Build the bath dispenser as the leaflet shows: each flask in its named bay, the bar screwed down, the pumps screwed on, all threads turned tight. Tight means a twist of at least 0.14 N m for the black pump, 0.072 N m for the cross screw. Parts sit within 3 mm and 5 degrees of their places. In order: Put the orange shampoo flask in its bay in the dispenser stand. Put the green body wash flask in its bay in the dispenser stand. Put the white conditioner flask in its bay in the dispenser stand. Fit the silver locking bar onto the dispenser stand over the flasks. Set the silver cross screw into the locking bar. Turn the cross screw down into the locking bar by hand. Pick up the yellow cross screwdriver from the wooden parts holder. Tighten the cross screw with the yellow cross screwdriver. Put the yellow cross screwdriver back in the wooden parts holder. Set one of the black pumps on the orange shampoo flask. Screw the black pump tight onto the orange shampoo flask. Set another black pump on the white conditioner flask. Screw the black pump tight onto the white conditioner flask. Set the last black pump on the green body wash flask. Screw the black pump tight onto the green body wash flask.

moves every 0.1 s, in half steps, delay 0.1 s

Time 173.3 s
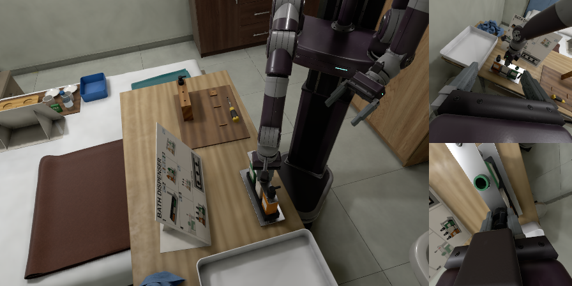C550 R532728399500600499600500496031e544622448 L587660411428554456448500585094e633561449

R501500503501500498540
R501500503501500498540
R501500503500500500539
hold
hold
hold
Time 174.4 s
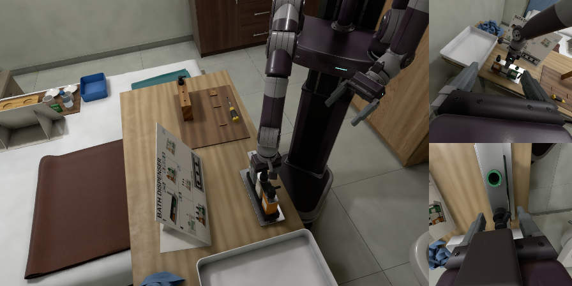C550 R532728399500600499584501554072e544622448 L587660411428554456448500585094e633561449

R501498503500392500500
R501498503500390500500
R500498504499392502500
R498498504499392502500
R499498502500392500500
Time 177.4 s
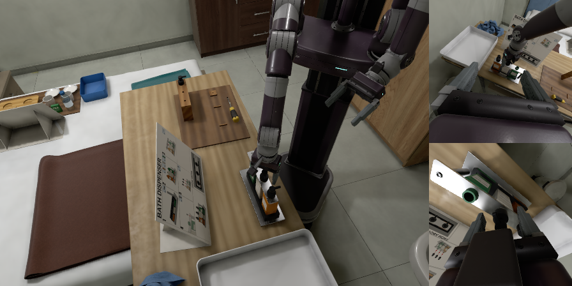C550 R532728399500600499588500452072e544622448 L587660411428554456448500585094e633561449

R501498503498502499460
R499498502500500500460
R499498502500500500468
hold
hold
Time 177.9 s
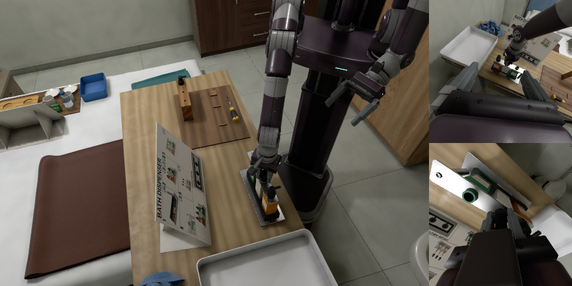C550 R532728399501600499587499452031e544622448 L587660411428554456448500585094e633561449

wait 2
R501498503500532500500
R501498503500564500500
R501500503500588500500
R501500503501602498500
R501500503501608498500
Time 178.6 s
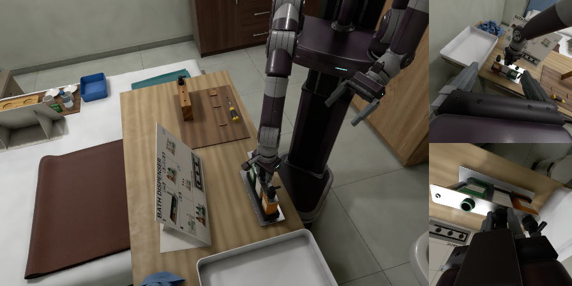C550 R532728399500600499554499416031e544622448 L587660411428554456448500585094e633561449

R501500503499610497500
R501500503499608497500
R501500503501610498500
R501500503501608498500
R501500503501608498500
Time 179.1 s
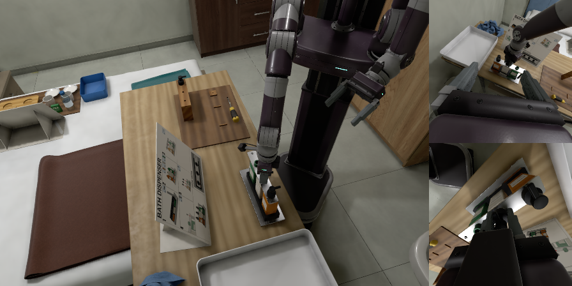C550 R532728399500600499457499410031e544622448 L587660411428554456448500585094e633561449

R501500503499610497500
R501500503499610497500
R501500503501608498500
R501500503501608498500
R501500503499608497500
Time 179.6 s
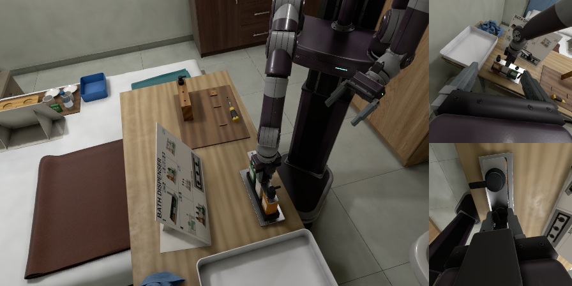C550 R532729399500600499400500498031e544622448 L587660411428554456448500585094e633561449

R503500504499608497500
R503500504499610497500
R501500503499610497500
R501500503499608497500
R501500503499608497500
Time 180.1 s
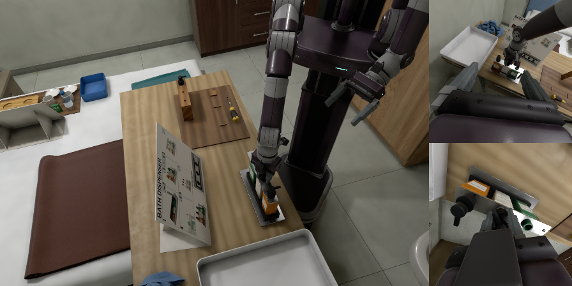C550 R532729399500600499437500578031e544622448 L587660411428554456448500585094e633561449

R502500501497608496500
R502500501497608496500
R502500501498608499500
R502500501498608499500
R502500501498610499500
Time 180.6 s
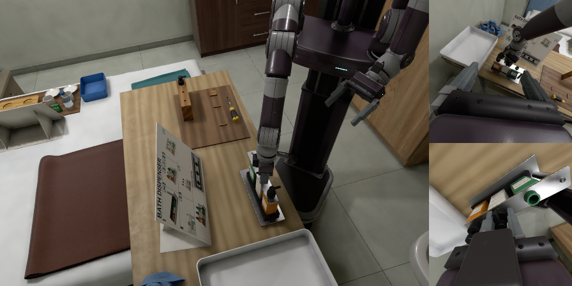C550 R532729399500600499532501595031e544622448 L587660411428554456448500585094e633561449

R499500502498610499500
R499500502498610499500
R499500502498606499500
R499500502498594499500
R501498503498576499500
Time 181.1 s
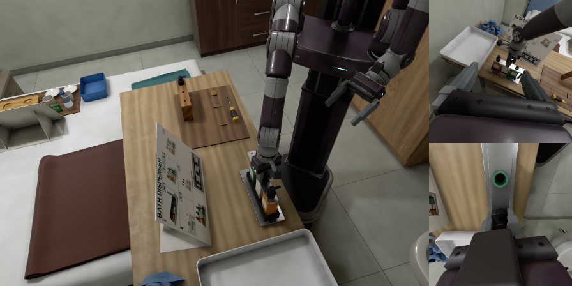C550 R532729399500600499599500517031e544622448 L587660411428554456448500585094e633561449

R501498503500546500500
R502498501500516500500
hold
hold
R499498502498500499540
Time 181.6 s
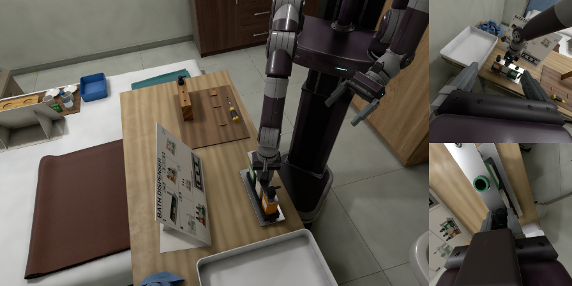C550 R532729399500600499600500497031e544622448 L587660411428554456448500585094e633561449

R499498502498500499540
R502498501500500500540
hold
hold
hold
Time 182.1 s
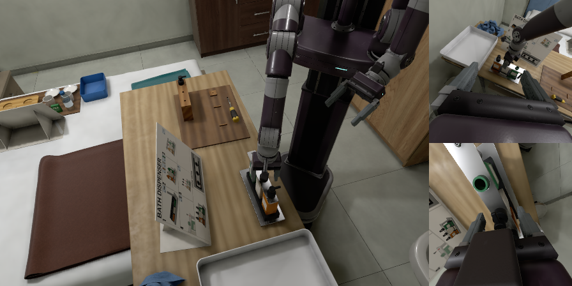C550 R532729399500600499600500496072e544622448 L587660410428554456448500585094e633561449

R498498504500484500500
R498498504500454500500
R501498503500426500500
R501498503500406500500
R501498503499396502500
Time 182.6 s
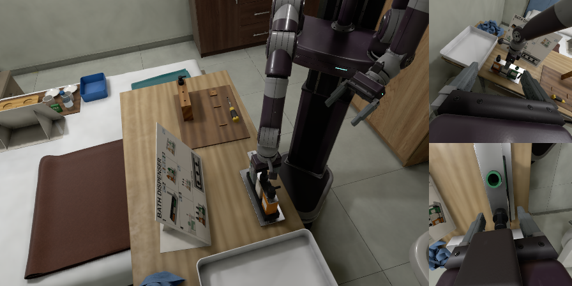C550 R532729399500600499590500545072e544622448 L587660411428554456448500585094e633561449

R499500502499394502500
R501500503500392500500
R501498503500392500500
R499498502499394502500
R499498502499392502500
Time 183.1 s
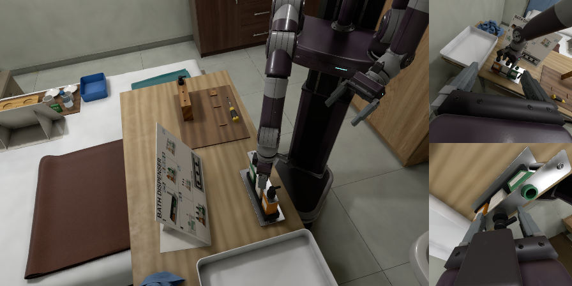C550 R532729399500600498502502600072e544622448 L587660411428554456448500585094e633561449

R501498503500392500500
R501498503500392500500
R501498503499394502500
R499498502499392502500
R499498502501392503500
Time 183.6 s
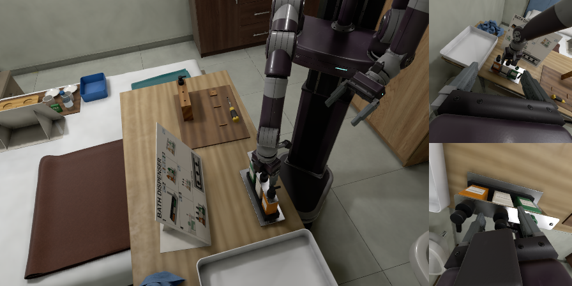C550 R532729399501600499423502564072e544622448 L587660411428554456448500585094e633561449

R501498503501392503500
R501498503499400502500
R501498503500414500500
R501498503500438500500
R499498502500470500500
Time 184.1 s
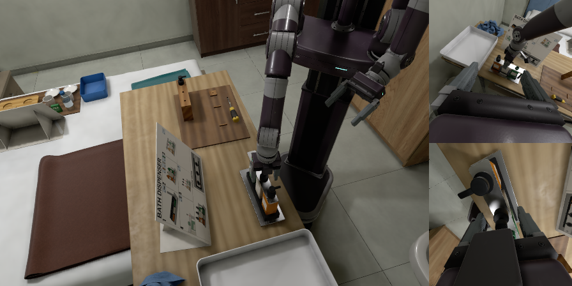C550 R532729399501600499401501483072e544622448 L587660411428554456448500585094e633561449

hold
hold
R501498503499500502460
R501498503499500502460
R501498503500502500460
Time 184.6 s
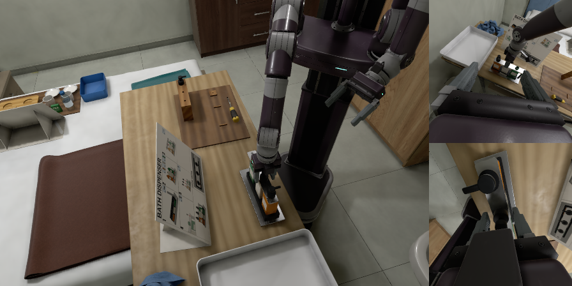C550 R532729399500600499402500482032e544622448 L587660411428554456448500585094e633561449

R501498503500502500468
R501498503500500500500
hold
R501498503500514500500
R501498503500538500500
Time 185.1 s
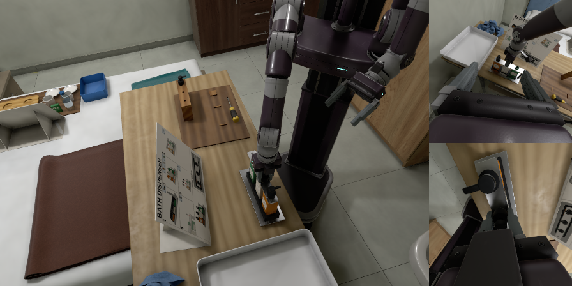C550 R532729399500600499400500490031e544622448 L587660411428554456448500585094e633561449

R501498503501562498500
R501498503499578497500
R501498503499586497500
R501498503499588497500
R501498503501590498500
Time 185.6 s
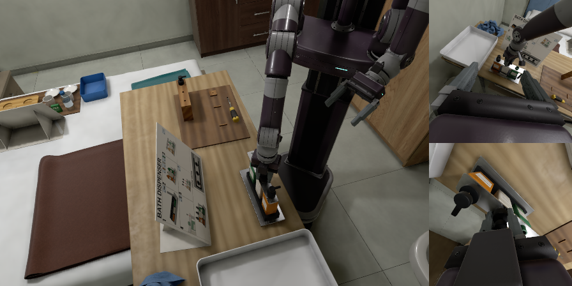C550 R532729399501600499420501561031e544622448 L586660411428554456448500585094e633561449

R501498503501590498500
R501498503499582497500
R501498503498568499500
R501498503498552499500
R502498501498540499500
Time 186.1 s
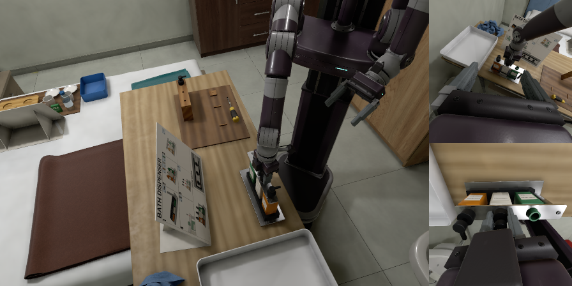C550 R532729399500600499467501595031e544622448 L586660411428554456448500585094e633561449

R502498501498528499500
R502498501500514500500
hold
hold
hold
R499498502498500499527
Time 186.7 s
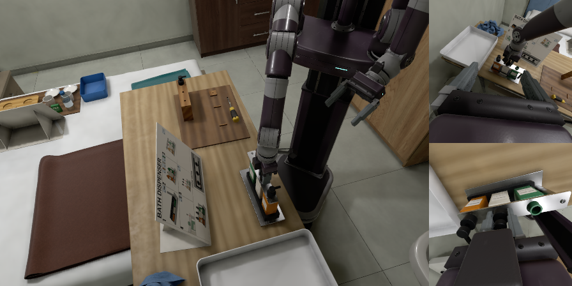C550 R532729399500600499479501598031e544622448 L587660411428554456448500585094e633561449

hold
hold
hold
R501494503
R501484503
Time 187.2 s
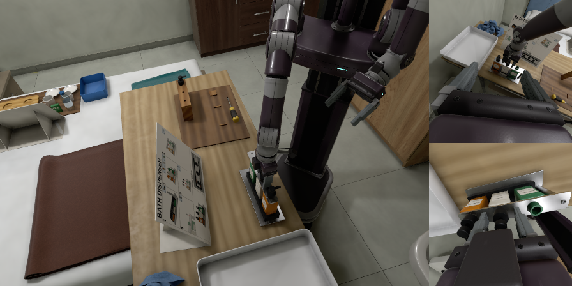C550 R532728399501600498479502598058e544622448 L587660411428554456448500585094e633561449

R501466503
R501446503
R495440513500506500500
R484442530500514500500
R470458554503526499500
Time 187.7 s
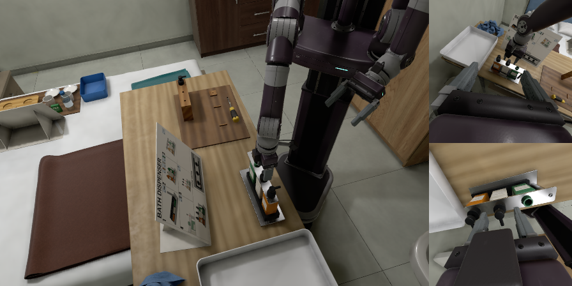C550 R531717402500600498484502599058e543609450 L587660410428554456448500585094e633561449

R455478578503538499500e469452536
R445492596501546498500e463462543
R445496600500550500500
R444498602502552501497
R443498603503552499500
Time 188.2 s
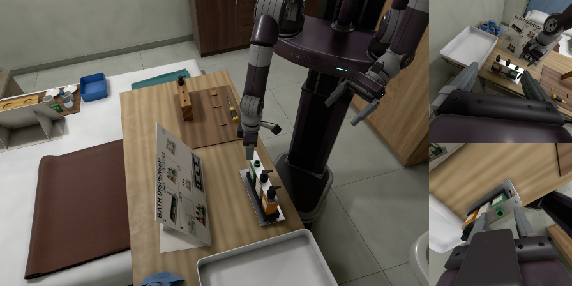C550 R517714425500600498525502597056e533598461 L586660411428554456448500585094e633561449

R444498602503550499500
R444498602502550501500
R443500601502550501500
R442500603500552500500
R443498603500552500500
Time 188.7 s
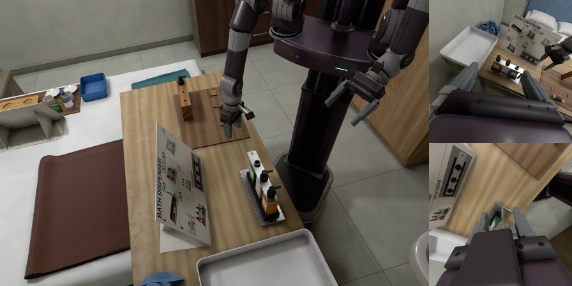C550 R502714452500600498566501575055e521593475 L586660411428554456448500585094e633561449

R444498602502550501500
R443500601503550499500
R443500601503552499500
R443498603502552501500
R444498602502550501500
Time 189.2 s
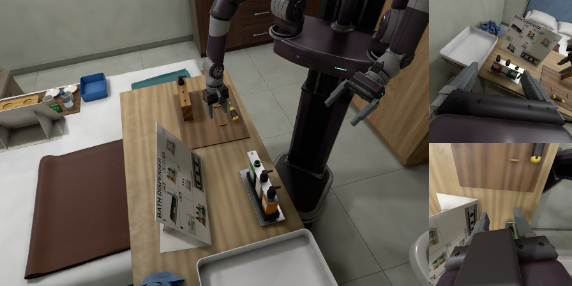C550 R485713481500600498595500532055e508591492 L586660411428554456448500585094e633561449

R445500600502550501500
R445500600504550502500
R442498603504552502500
R443498601502552501500
R443498603503552499500
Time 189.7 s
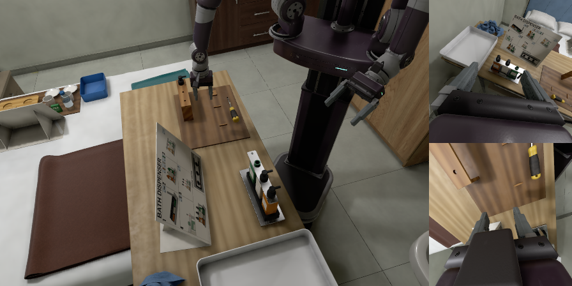C550 R471713505500600499600500491055e500593511 L586660411428554456448500585094e633561449

R442498603502550501500
R443500601502550501500
R443500599502550501500
R444498597502550501500
R444500597502550501500
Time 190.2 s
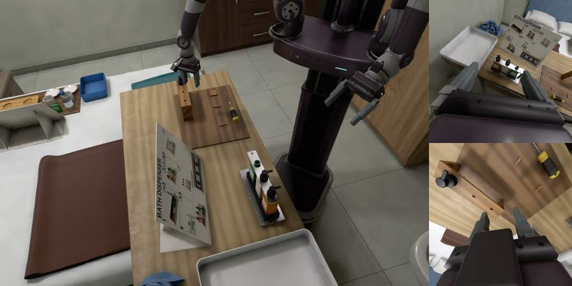C550 R456714532500600499585499447055e494598528 L586659411428554456448500585094e633561449

R445502596502548501500
R448504595503546499500
R452510588504544500500
R459520575504538502500
R471528553501528503500
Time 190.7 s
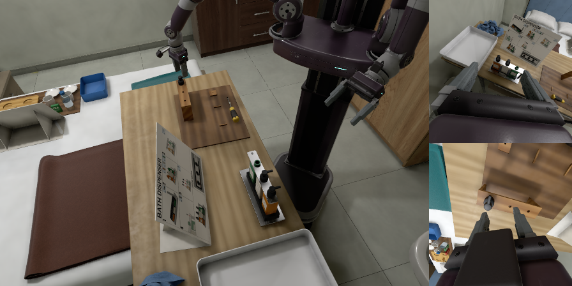C550 R443716555501600500557499418055e490610542 L586659411428554456448500585094e633561449

R487532525
R496524507
R500510500502500501500
hold
hold
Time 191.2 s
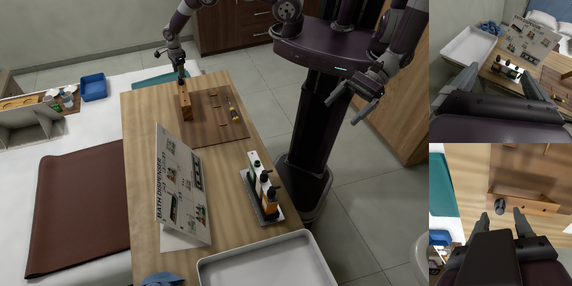C550 R441721558500600500552499415055e489616543 L586659411428554456448500585094e633561449

hold
hold
hold
R504498497
hold
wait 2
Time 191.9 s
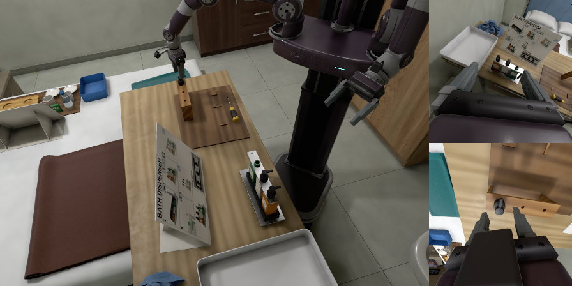C550 R441721558500600500552500415055e489616543 L586659411428554456448500585094e633561449

R502504501
R502512501
R501526503
R501536503
R502546501
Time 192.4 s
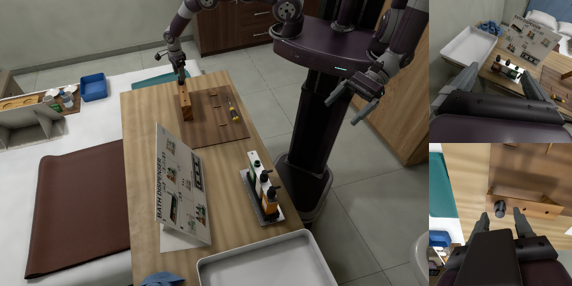C550 R441728558501600500552499415055e489622544 L586659411428554456448500585094e633561449

R502546501
R503536499
R503522499
R503508499
hold
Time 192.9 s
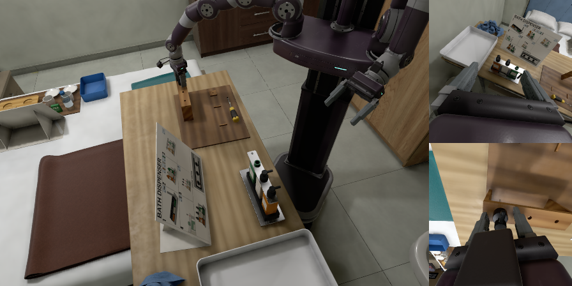C550 R441736558501600500552499415055e489630544 L586659411428554456448500585094e633561449

hold
R500498500500500500460
R500498500500500500460
R503498499500500500460
R503498499500500500490
R503498499500500500490
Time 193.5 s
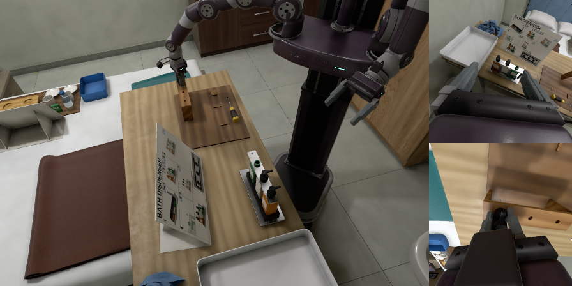C550 R441736558501600500552499415031e488630544 L586659411428554456448500585094e633561449

R503498499502500501490
hold
R503498499500500500500
hold
hold
